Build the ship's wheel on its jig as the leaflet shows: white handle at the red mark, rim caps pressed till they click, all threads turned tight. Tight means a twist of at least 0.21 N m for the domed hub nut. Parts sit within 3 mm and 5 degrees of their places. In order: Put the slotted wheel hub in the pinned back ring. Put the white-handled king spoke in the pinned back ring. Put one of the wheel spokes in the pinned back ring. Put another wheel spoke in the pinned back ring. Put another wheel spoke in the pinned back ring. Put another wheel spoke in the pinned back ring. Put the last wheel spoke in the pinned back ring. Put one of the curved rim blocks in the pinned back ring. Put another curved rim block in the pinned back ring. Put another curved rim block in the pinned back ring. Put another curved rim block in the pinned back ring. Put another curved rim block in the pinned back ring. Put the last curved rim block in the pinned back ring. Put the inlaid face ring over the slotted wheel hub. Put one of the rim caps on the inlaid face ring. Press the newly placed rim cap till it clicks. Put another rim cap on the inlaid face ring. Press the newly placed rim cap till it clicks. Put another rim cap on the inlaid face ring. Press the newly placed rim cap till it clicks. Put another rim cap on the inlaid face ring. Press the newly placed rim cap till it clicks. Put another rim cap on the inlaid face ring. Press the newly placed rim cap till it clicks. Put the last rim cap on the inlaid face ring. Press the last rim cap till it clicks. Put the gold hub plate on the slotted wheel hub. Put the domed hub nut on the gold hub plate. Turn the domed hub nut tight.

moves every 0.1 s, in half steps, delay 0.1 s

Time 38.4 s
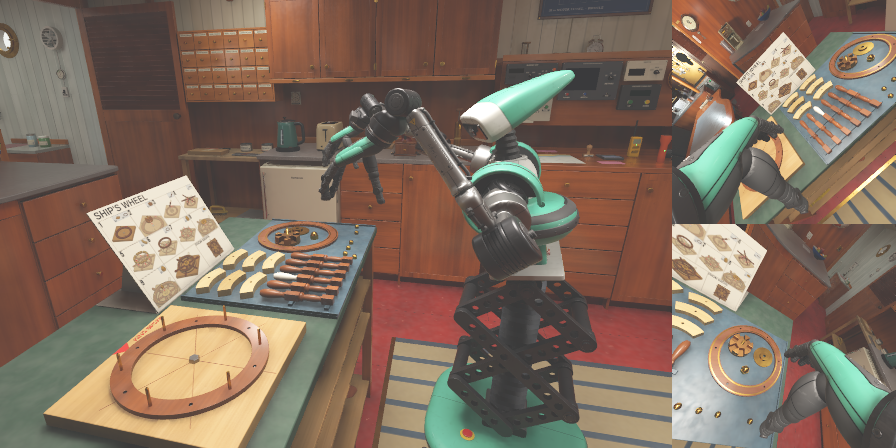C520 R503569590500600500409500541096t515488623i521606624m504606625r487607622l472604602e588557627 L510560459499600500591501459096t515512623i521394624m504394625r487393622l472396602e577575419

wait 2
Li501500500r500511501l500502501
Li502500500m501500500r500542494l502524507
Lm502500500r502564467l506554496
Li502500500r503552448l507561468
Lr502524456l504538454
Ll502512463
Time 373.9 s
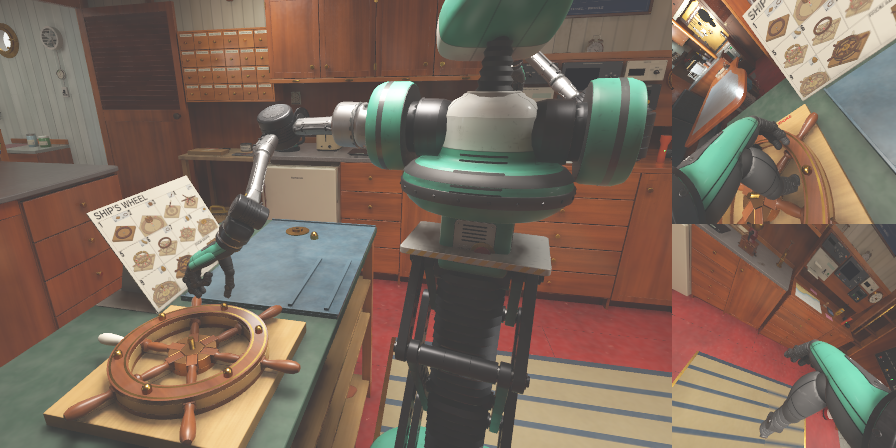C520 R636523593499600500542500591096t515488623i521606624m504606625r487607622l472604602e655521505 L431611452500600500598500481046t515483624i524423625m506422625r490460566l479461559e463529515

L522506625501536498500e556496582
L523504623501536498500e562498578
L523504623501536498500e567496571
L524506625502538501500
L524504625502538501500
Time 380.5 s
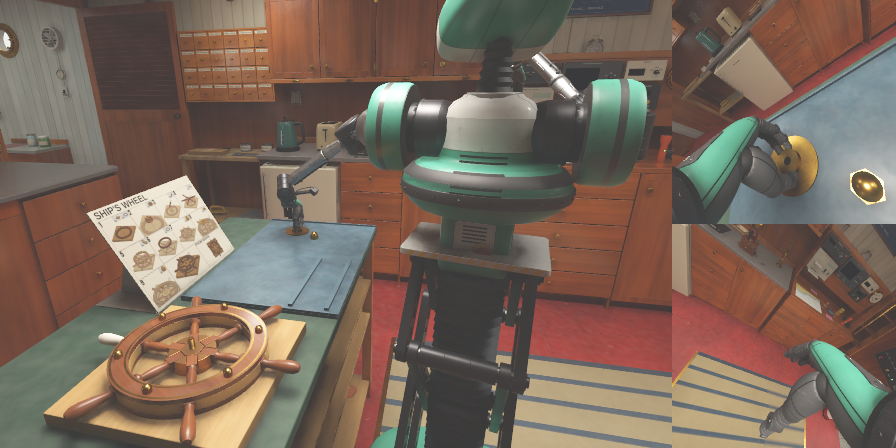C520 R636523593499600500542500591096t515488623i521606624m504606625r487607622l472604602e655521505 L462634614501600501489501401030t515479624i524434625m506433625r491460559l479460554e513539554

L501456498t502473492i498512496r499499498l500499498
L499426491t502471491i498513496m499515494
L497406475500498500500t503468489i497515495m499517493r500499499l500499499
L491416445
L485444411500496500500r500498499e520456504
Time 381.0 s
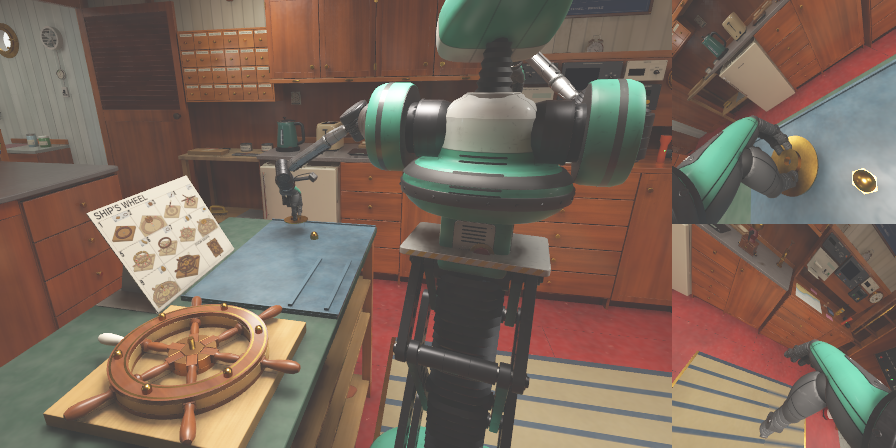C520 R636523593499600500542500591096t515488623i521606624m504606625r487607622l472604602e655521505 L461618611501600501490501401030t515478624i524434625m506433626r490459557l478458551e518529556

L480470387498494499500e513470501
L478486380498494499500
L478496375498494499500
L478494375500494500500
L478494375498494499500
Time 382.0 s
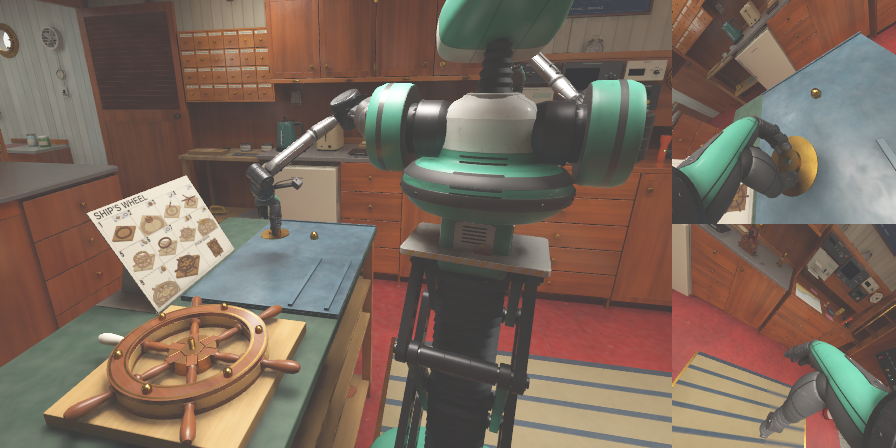C520 R636523593499600500542500591096t515488623i521606624m504606625r487607622l472604602e655521505 L449611548500600501502501400030t515478624i524434625m506433626r490457556l478458551e510521554

L479494378498492499500
L478494375498492499500
L477492377500490500500
L479492378500490500500e424526453
L479494378500492500500
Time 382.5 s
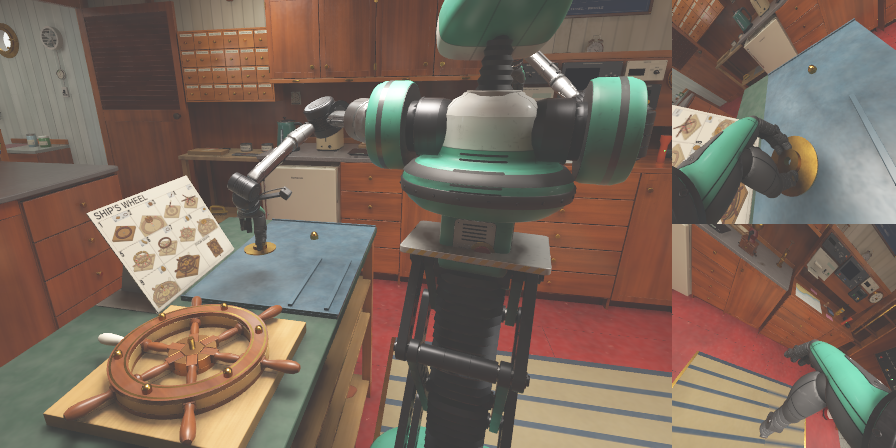C520 R636523593499600500542500591096t515488623i521606624m504606625r487607622l472604602e655521505 L443610516500600501510501401030t515478624i524434625m506433626r490457556l478458551e491525546

L479494378498492499500
L479492378498492499500
L479492378500492500500
L479494376500492500500
L479494376500492500500
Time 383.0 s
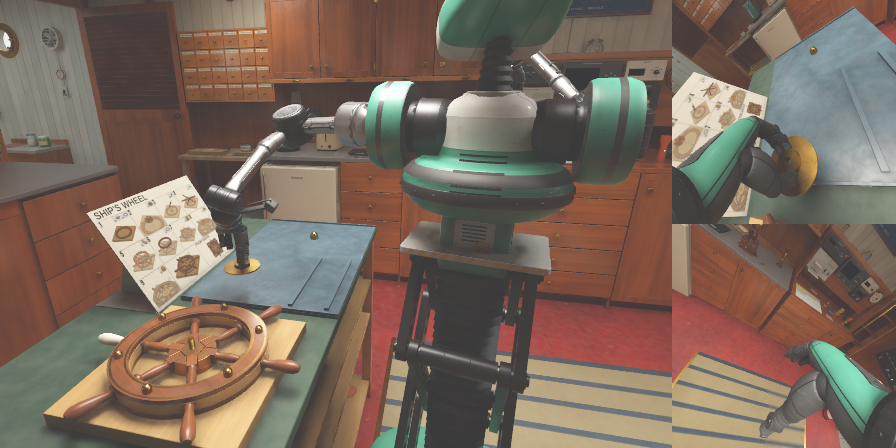C520 R636523593499600500542500591096t515488623i521606624m504606625r487607622l472604602e655521505 L437609483500600502518501402030t515478624i524434625m506433626r490457556l478458551e470529528

L481492379500492500500
L481492379497492501500
L481492377497492501500
L481494377500494500500
L480494381500494500500
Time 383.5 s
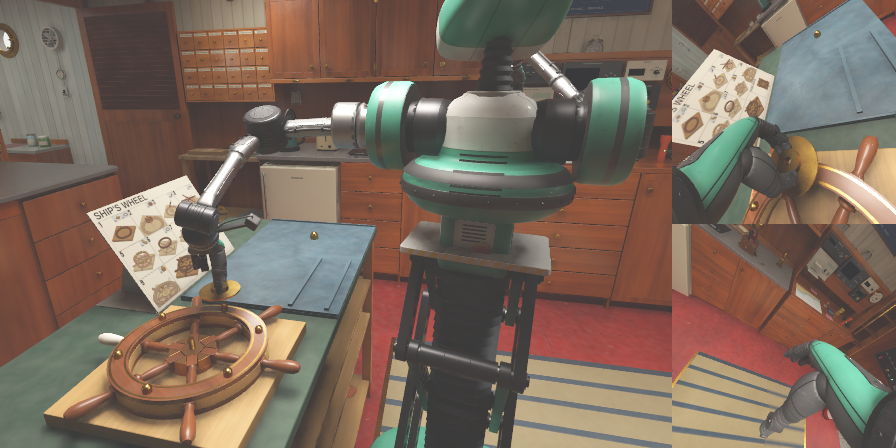C520 R636523593499600500542500591096t515488623i521606624m504606625r487607622l472604602e655521505 L432608451500600501524501403030t515478624i524434625m506433626r490457556l478458551e457528499

L481494388e497498385
L484496397497496501500e506498397
L485498411497496501500
L490506432
L494518455
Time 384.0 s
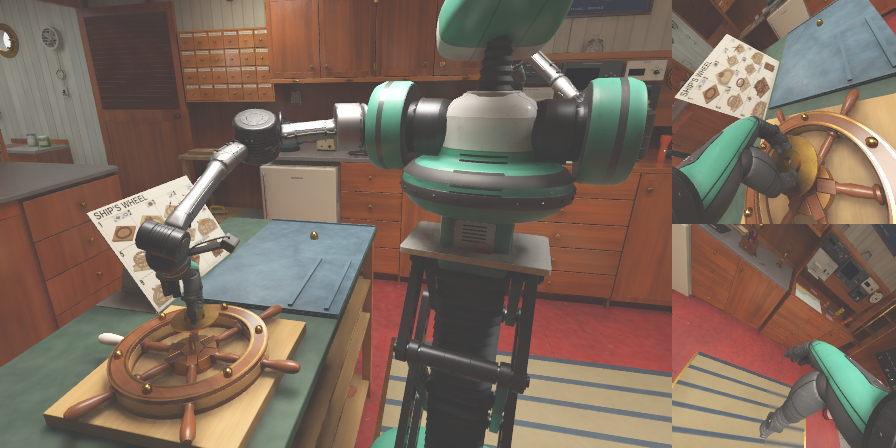C520 R636523593499600500542500591096t515488623i521606624m504606625r487607622l472604602e655521505 L427609423501600501528501404030t515478624i523434625m506433626r490457556l478458551e457529469

L497520475
L499510491
hold
hold
hold
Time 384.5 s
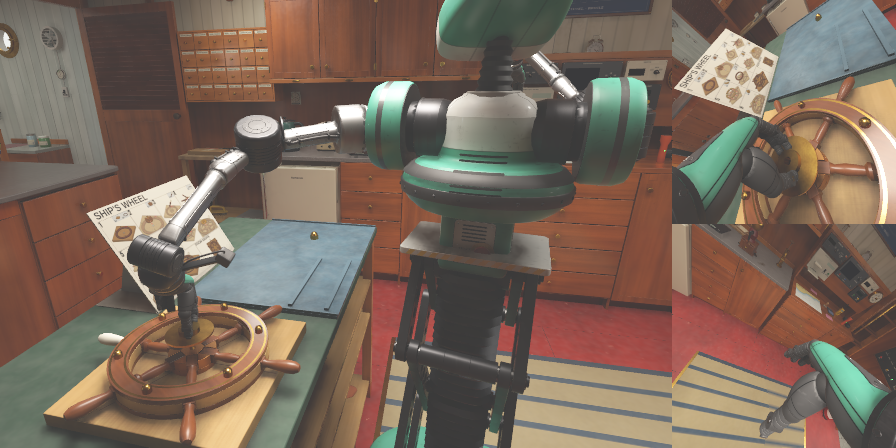C520 R636523593499600500542500591096t515488623i521606624m504606625r487607622l472604602e655521505 L426612419501600501528501404030t515478624i523434625m506433626r490457556l478458551e459531461

hold
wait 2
L499500502501498503500
L499504502
L499508502501500503500
L500508500
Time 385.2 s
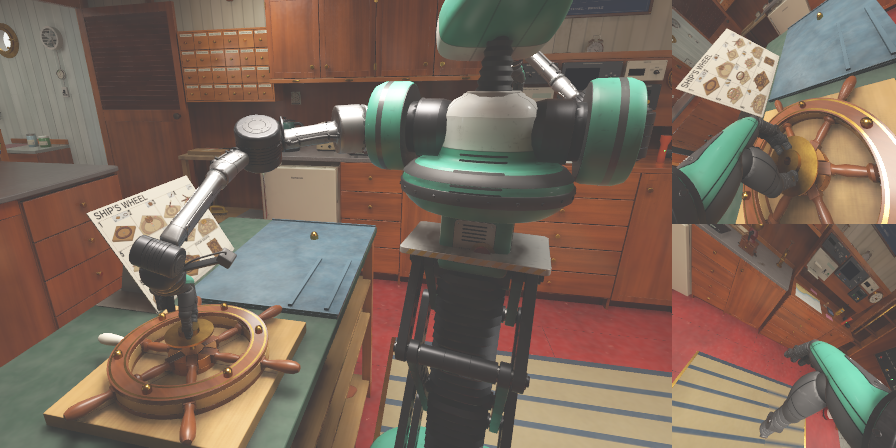C520 R636523593499600500542500591096t515488623i521606624m504606625r487607622l472604602e655521505 L426613419499600501529502404030t515478624i523434625m506433626r490457556l478458551e459531461

L502510501
L502510501
L502514501
L500518500
L500520500
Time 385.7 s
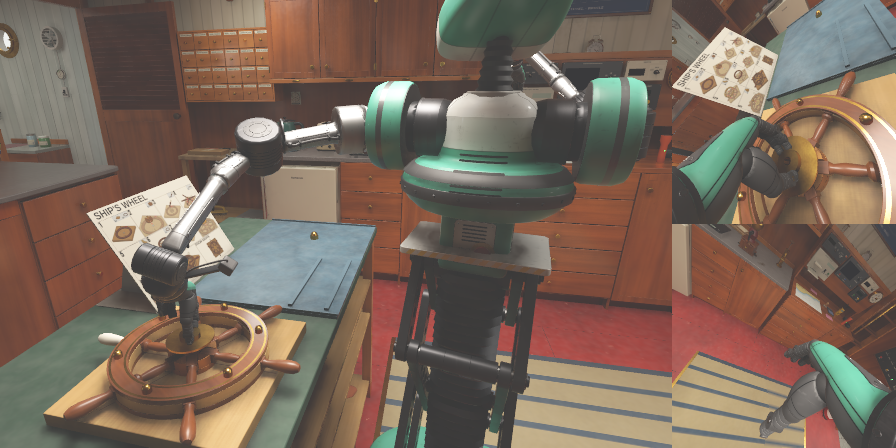C520 R636523593499600500542500591096t515488623i521606624m504606625r487607622l472604602e655521505 L426616419499600502528502404030t515478624i523434625m506433626r490457556l478458551e460533460

L500520500
L500514500
L500506500
hold
L502500501
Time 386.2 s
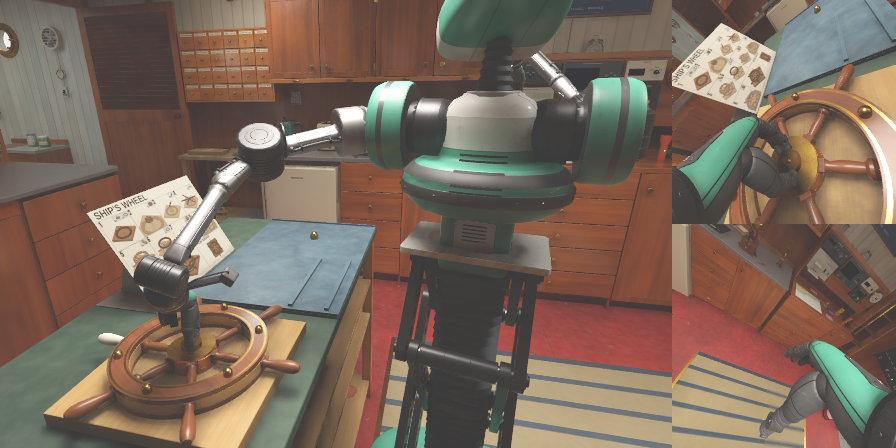C520 R636523593499600500542500591096t515488623i521606624m504606625r487607622l472604602e655521505 L426621419499600502528502404030t516478624i524434625m506433626r490457556l478458551e461535458

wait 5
Lt501483496i499508498m499509496
Lt500499500i500501500m500501500
Lt500501500i500499500m500499500
Lt500501500i500498500m501498500
Lt500501500i500498500m500498500
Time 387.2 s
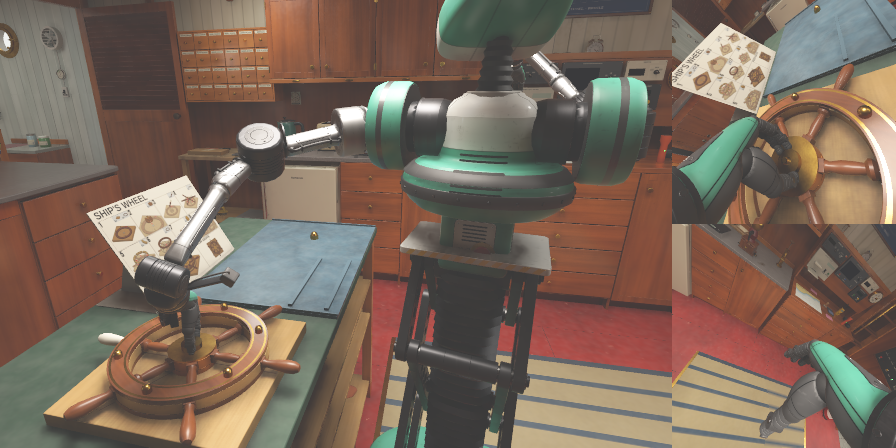C520 R636523593499600500542500591096t515488623i521606624m504606625r487607622l472604602e655521505 L426621419499600502528502404034t515481625i524432625m506432626r490457556l478458551e461535459

L500500500t500502500i500497500m500497500
Lt500507500i500492500m500491500r500501504l500502502
Lt500506500i500491500m500491500l500501503
Lt500503500r500502507l501502506
hold
Lt500499500m500500499r500499503l500500503
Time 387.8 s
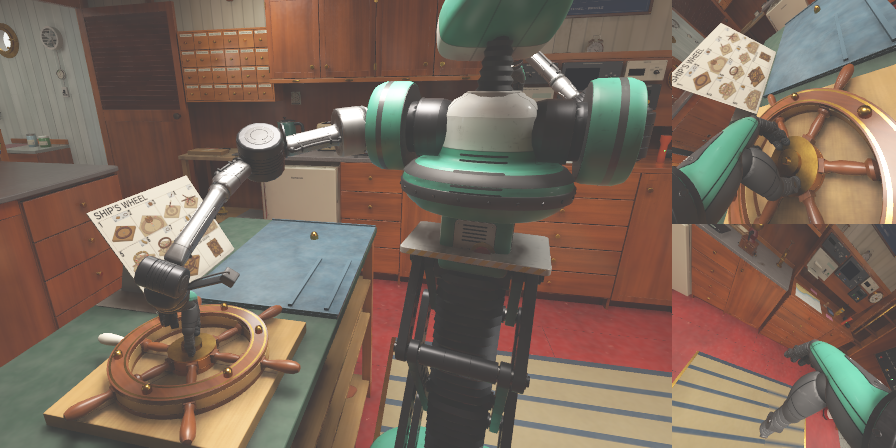C520 R636523593499600500542500591096t515488623i521606624m504606625r487607622l472604602e655521505 L426621419499600502528502404050t515487625i524422626m506421626r490458560l478460555e461535458

Lr500500502l500500502
Lr500500502
Lr500501502
Ll500500501
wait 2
L501470503t500495500i500505500m500505500
L503442514t500491499i500504500m500503500
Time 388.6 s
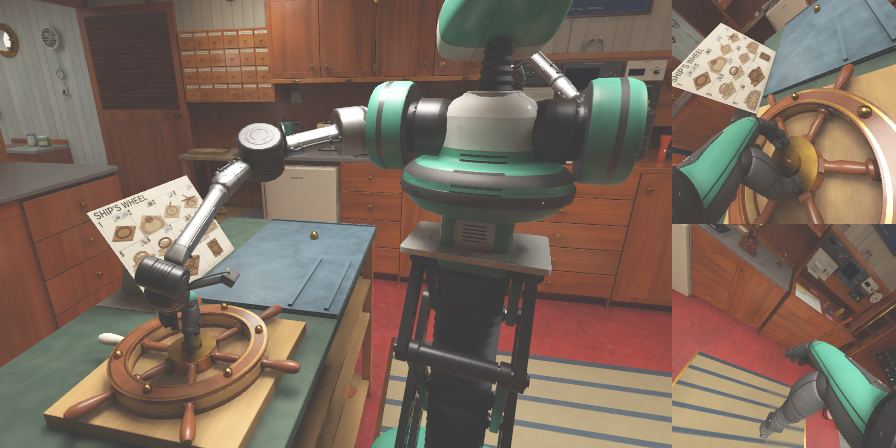C520 R636523593499600500542500591096t515488623i521606624m504606625r487607622l472604602e655521505 L426621419499600502528502404049t515486625i524422625m506422625r490459566l478460559e461535458

L512440547500506500500t500498500i500502500m500501500
L523458584500512500500t500496500i500503500m500502500
L531480609500518500500t501488498i499508499m500507499r500500498l501500498
L533496620500522500500t500498500i500502500m500501500r500501500l501501500
L536504623501526498500t500503500i500498500m500499500
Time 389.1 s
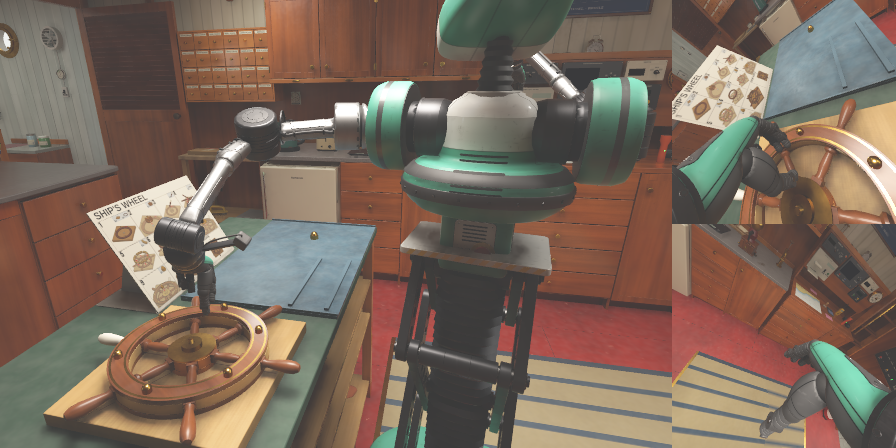C520 R636523593499600500542500591096t515488623i521606624m504606625r487607622l472604602e655521505 L431610438498600501519502402030t516474624i523430625m506429625r490459565l479460558e456528479

L536506623501528498500t499507501m500497501
L536506623501532498500r500500501l500500501
L537506626501534498500
L537506626501534498500
L536506623501534498500
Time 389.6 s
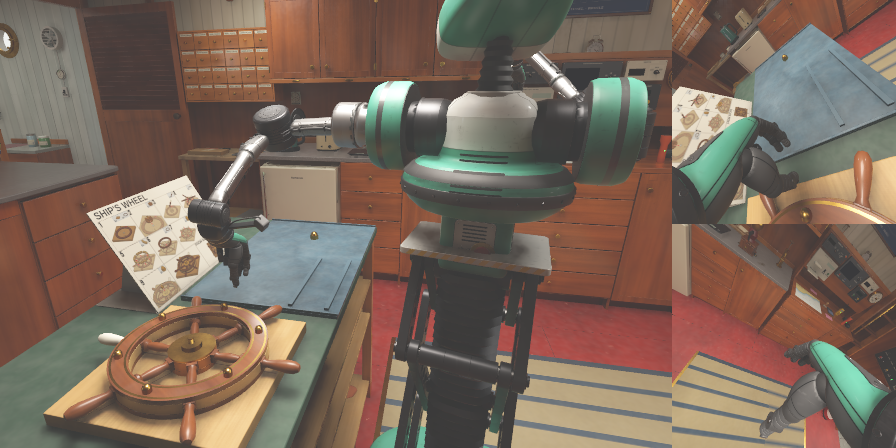C520 R636523593500600500542500591096t515488623i521606624m504606625r487607622l472604602e655521505 L441611470499600501491501400039t515480624i524426625m506426625r490460566l479461560e461529511

L537504621501536498500e566508601
L538506622501538498500e573496595
L538506622501538498500e572482579
L536504623501540498500e576478570
L535504621501540498500
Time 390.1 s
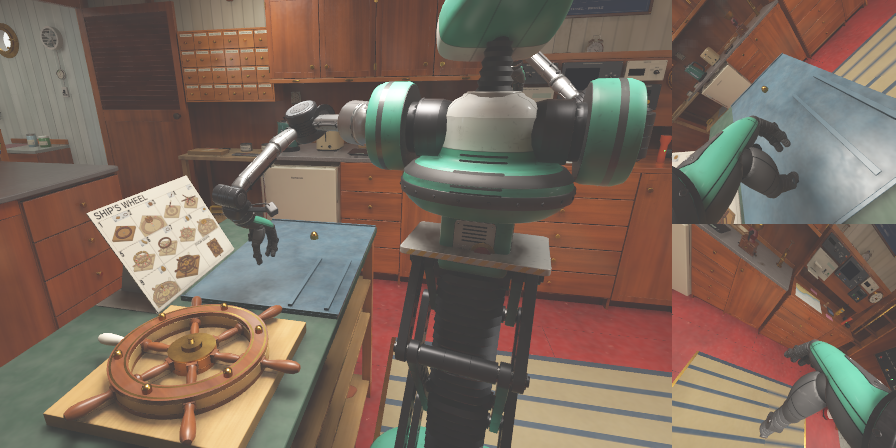C520 R636523593499600500542500591096t515488623i521606624m504606625r487607622l472604602e655521505 L451612503500600501458501409039t515480624i524426625m506426625r490460566l479461560e479528537

L537506621500538500500
L537506621500538500500
L536504623501538498500
L536504623501536498500
L537504621500536500500e566492523
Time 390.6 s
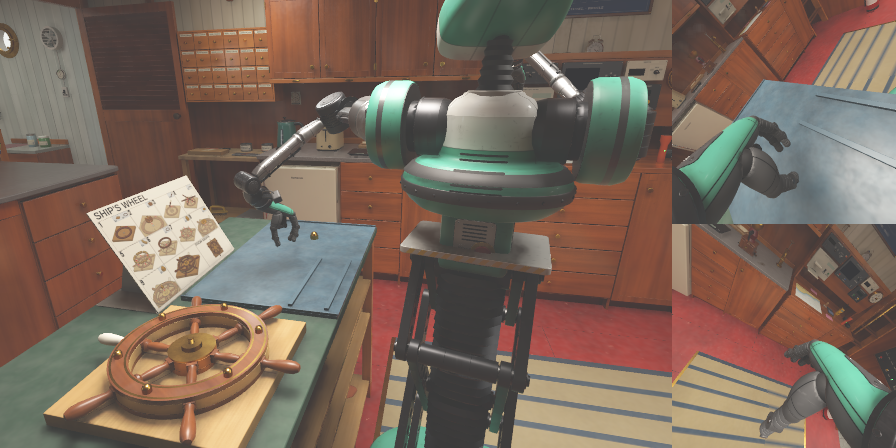C520 R636523593499600500542500591096t515488623i521606624m504606625r487607622l472604602e655521505 L461614536501600500429501430039t515480624i524426625m506426625r490460566l479461560e500523551

L537504621502534501500e561502519
L535504621502532501500e544504513
L537506621500530500500
L537502621500530500500
L534504616502526501500e519524505
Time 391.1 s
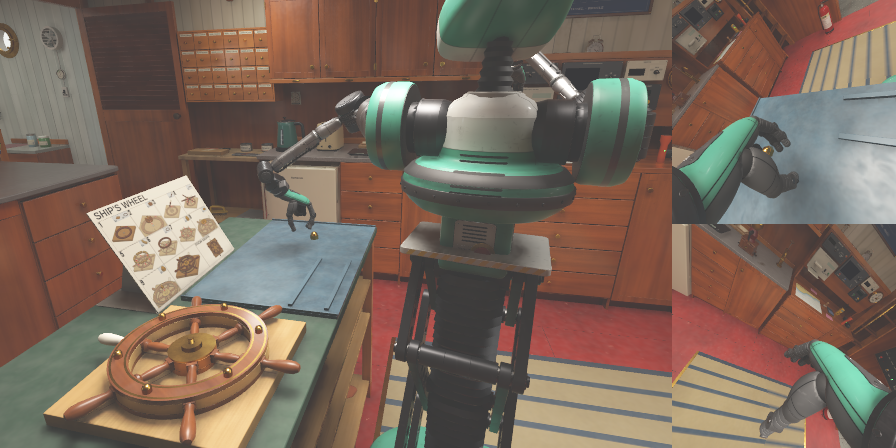C520 R636523593499600500542500591096t515488623i521606624m504606625r487607622l472604602e655521505 L471615569501600500411500455039t515480624i524426625m506426625r490460566l479461560e514523555

L530506610503522499500e510532502
L528516594503518499500
L520526574502514501500
L512538546502508501500
L503542520
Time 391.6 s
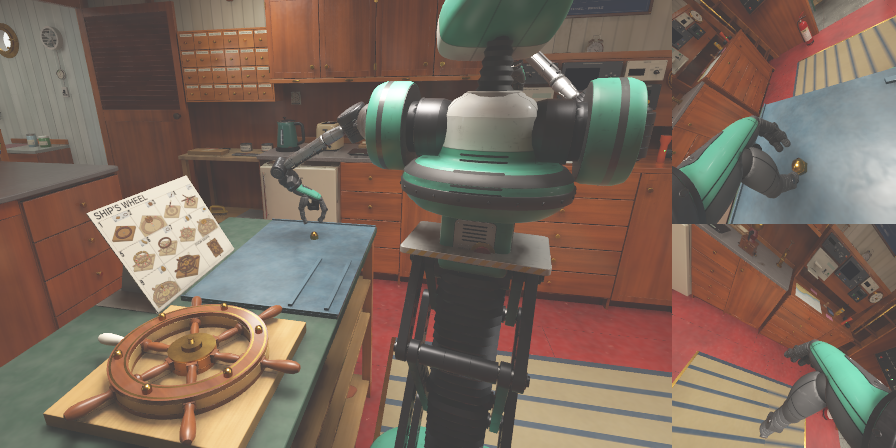C520 R636523593499600500542500591096t515488623i521606624m504606625r487607622l472604602e655521505 L479620594501600500404501472039t515480624i524426625m506426625r490460566l479461560e515530556

L499528504502500501500
hold
hold
hold
hold
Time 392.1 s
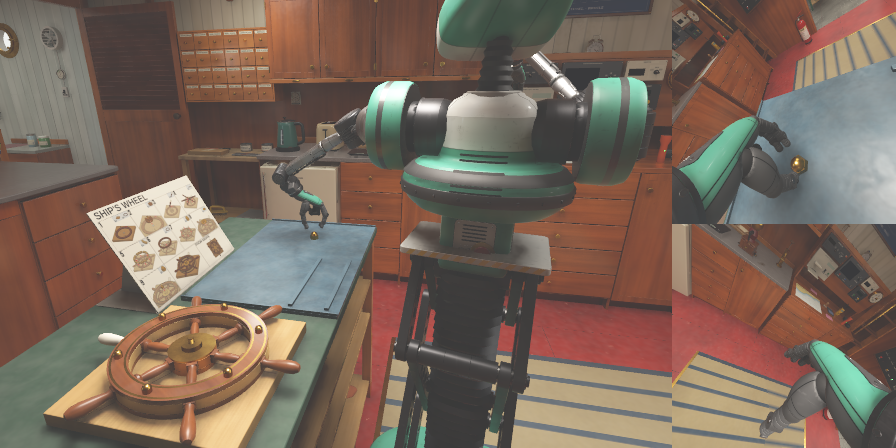C520 R636523593499600500542500591096t515488623i521606624m504606625r487607622l472604602e655521505 L479625595501600500404501472039t515480624i524426625m506426625r490460566l479461560e513535555

hold
hold
L500508500
L502518501
L502528501
L500534500
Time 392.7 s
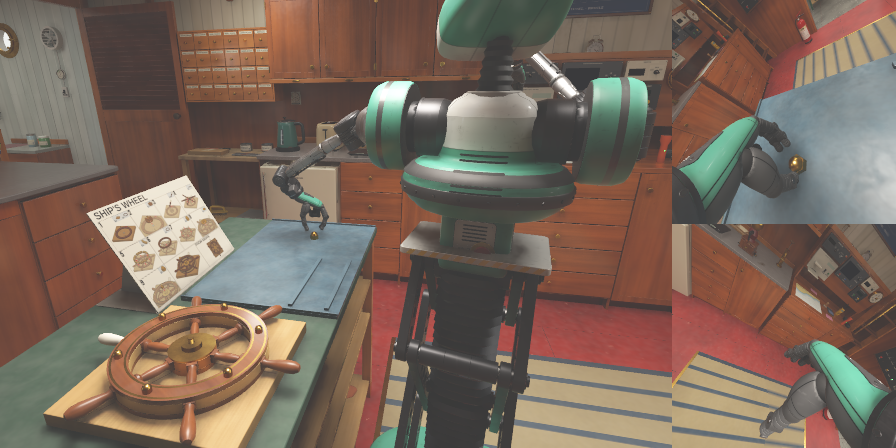C520 R636523593499600500542500591096t515488623i521606624m504606625r487607622l472604602e655521505 L479627595501600500404501472039t515480624i524426625m506426625r490460566l479461560e513536554

L498534499
L498528499
L500518500
L500508500e499514497
L500502500500500500500e503512499
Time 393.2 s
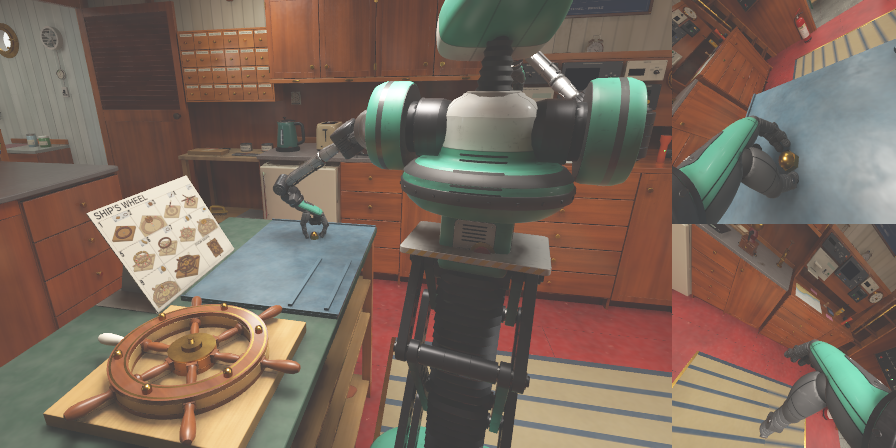C520 R636523593499600500542500591096t515488623i521606624m504606625r487607622l472604602e655521505 L479634595501600500404501472039t515480624i524426625m506426625r490460566l479461560e510542553

hold
hold
L501500498
hold
Lt500496500i500503500m500503500
Lt500494500i500505500m500505500
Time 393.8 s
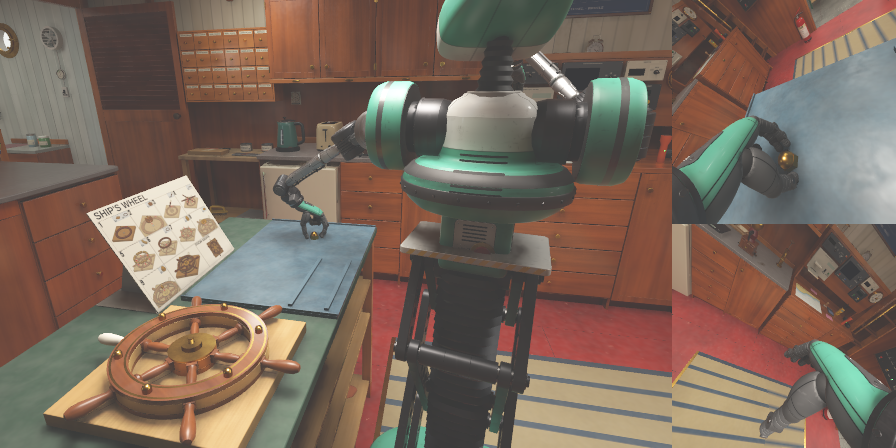C520 R636523593499600500542500591096t515488623i521606624m504606625r487607622l472604602e655521505 L479635595501600500404501472039t515480624i524426625m506426625r490460566l479461560e511543553

Li500505500m500505500
Lt500495500i500505500m500505500
Lt500495500i500505500m500505500
Lt500495500i500505500m500505500
Lt500499500i500505500m500503500
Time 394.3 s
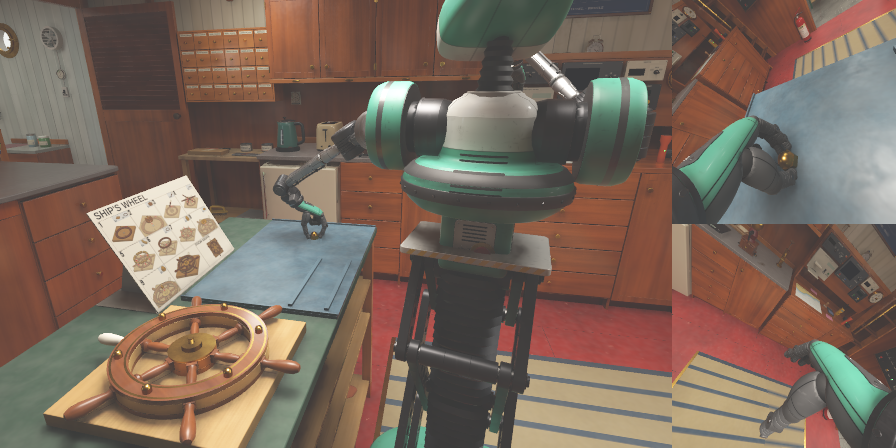C520 R636523593499600500542500591096t515488623i521606624m504606625r487607622l472604602e655521505 L479635595501600500404501472027t515474625i524433625m506433626r490460566l479461560e511543553

Lt501492498i500503499m500503498r500500499l500500499
Lt501484496i499506498m500506497r500500497l500500498
Lt502477493i498508497m499509496l501500497
Lt502479493r500500497
Lt502479493i499510497m499510496r500500497l501499497
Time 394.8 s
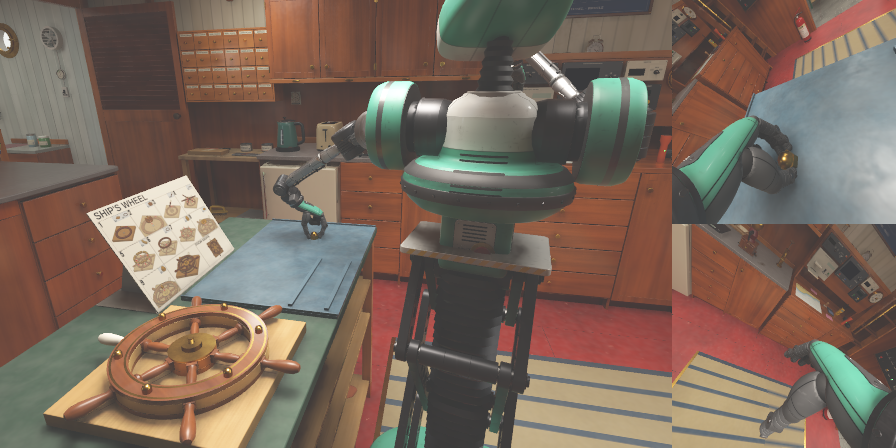C520 R636523593499600500542500591096t515488623i521606624m504606625r487607622l472604602e655521505 L479635595501600500404501472023t515473624i524435625m506434625r490460564l479461558e511543553

Lt502480494i499511497r500500497
Lr500500497l500500498
Lt501486497i499508498m500507498r500500497l500500498
Ll500500498
Lt501486496r500499497l500499498
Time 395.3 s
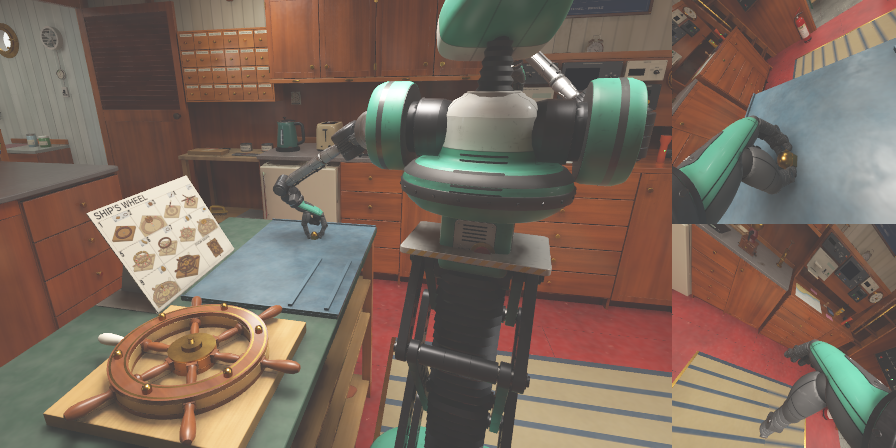C520 R636523593499600500542500591096t515488623i521606624m504606625r487607622l472604602e655521505 L479635595501600500404501472023t515472624i524435625m506434625r490460560l479461554e511543553

L500496500l500499498
L500470500
L499440497500498500500
L495416485500488500500t501485496m500508497r499499499l500499499
L490406464498476499500
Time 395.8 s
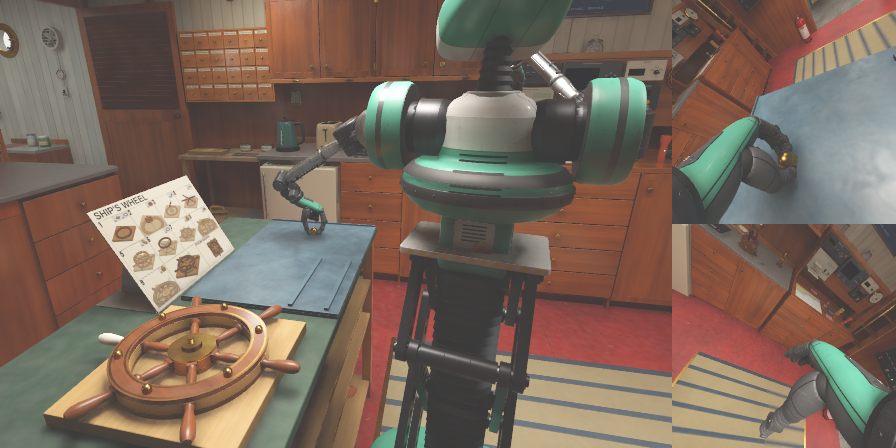C520 R636523593499600500542500591096t515488623i521606624m504606625r487607622l472604602e655521505 L479629595501600500404501471023t515472624i524434625m506434625r491459557l479460552e513539554

L480426430498462499500t501483495i498509497m500509497r499498499
L471456399498452499500t501481494i498510497m500510496
L465482381500444500500t501480494i498511497
L463492379500440500500r500499500
L463496379498434499500e476482495
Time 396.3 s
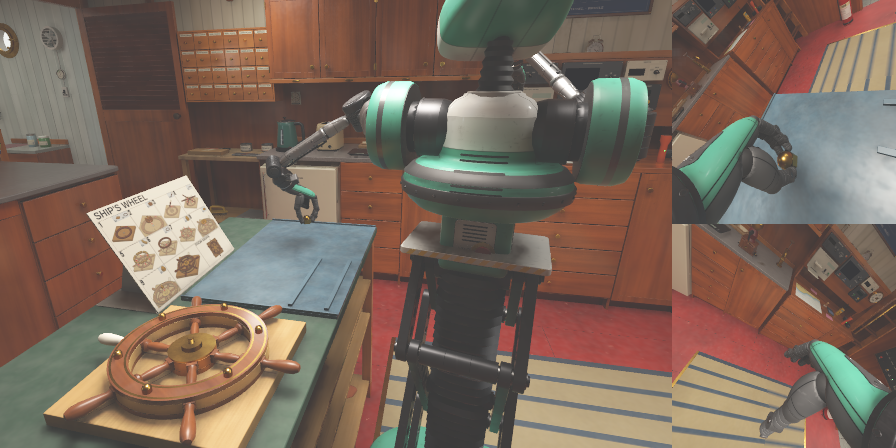C520 R636523593499600500542500591096t515488623i521606624m504606625r487607622l472604602e655521505 L473613575501600501421501439022t515472624i524435625m506435625r490458556l478459551e519521556

L465496381498432499500e471488493
L467496386498430499500e464492493
L467494391498430499500
L468496393498432499500
L470498396498432499500
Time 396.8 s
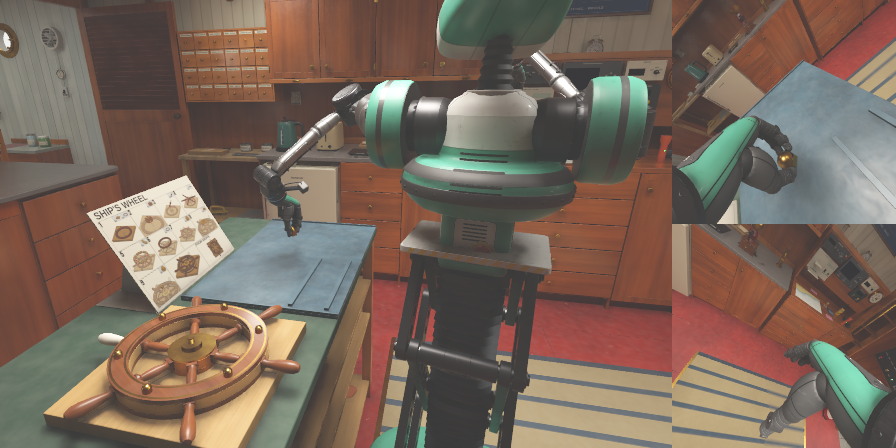C520 R636522593499600500542500591096t515488623i521606624m504606625r487607622l472604602e655521505 L464612545501600501472501404022t515472624i524435625m506435625r490457556l478459551e510517554

L471496399497432501500
L472496401499430502500
L472494401499430502500e451504477
L472494401500432500500
L471496403500432500500
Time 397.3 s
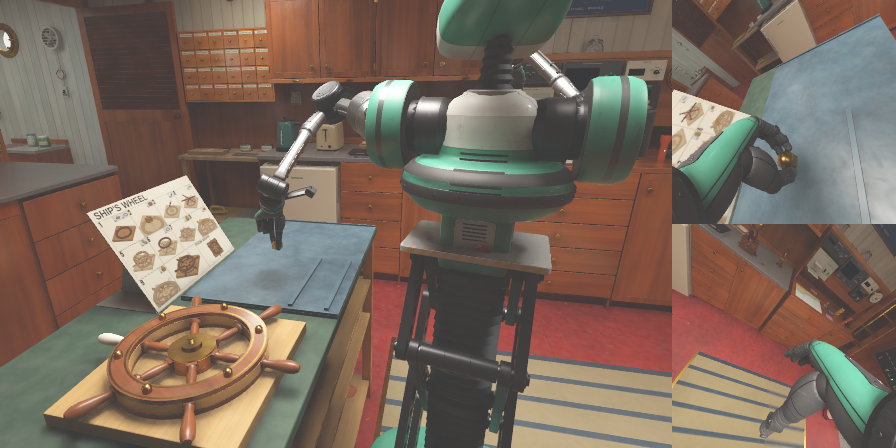C520 R636523593499600500542500591096t515488623i521606624m504606625r487607622l472604602e655521505 L455611518500600501535501407022t515472624i524435625m506435625r490457556l478459551e496516549

L471494403498430499500
L471496403497430501500
L471494403499432502500
L473494399499432502500
L471494399500430500500
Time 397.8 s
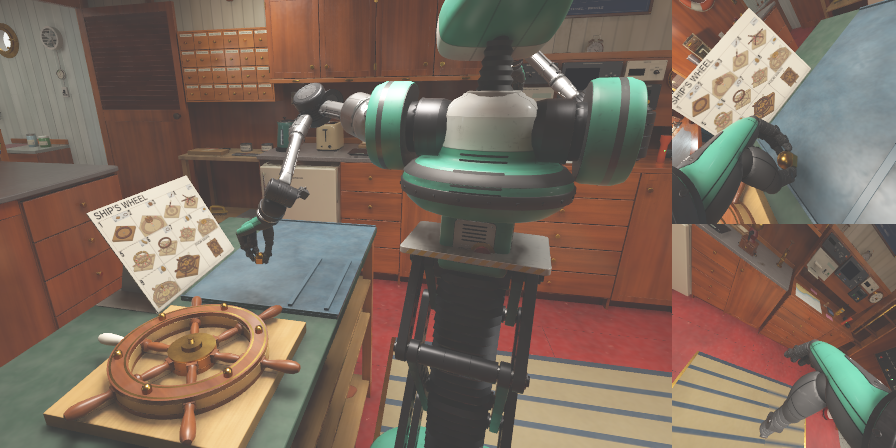C520 R636523593499600500542500591096t515488623i521606624m504606625r487607622l472604602e655521505 L448610491500600501585501447022t515472624i524435625m506435625r490457556l478459551e483517540

L468496395500430500500e468516472
L467496393497432501500
L466494388497432501500
L465492386500432500500
L465494381500434500500
